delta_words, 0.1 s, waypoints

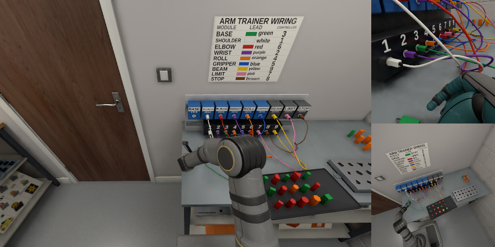R 86 635 535, -12 67 73, 99 0 15, 13, tips 12 22 105, 13 58 105, 6 37 62. Base. Camera 667, 0 63 77, 100 0 0

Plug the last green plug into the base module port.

R left 6 down 22 away 21 tipaway 0 close 1t500500500i500500500m500500500 B500500500
